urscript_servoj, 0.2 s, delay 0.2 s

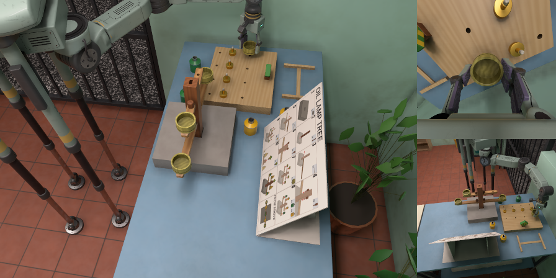R joints -44 94 90 62 86 92 121, 863 141 92, 0 0 -100, -65 76 0, 58. Torso joints 618. Base. Camera 518 -952 1033, 8 57 -82, 98 -18 -4
servoj([-0.7623, 1.6437, 1.5672, 1.0867, 1.5093, 1.6064, 2.1061])
rq_move(131)
set_torso([0.618])
set_base([0.000, 0.000, 0.0000])

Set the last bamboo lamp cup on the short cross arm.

servoj([-0.8331, 1.7325, 1.4964, 1.3229, 1.4322, 1.6813, 1.9285])
rq_move(135)
set_base([0.000, 0.000, -0.0001])
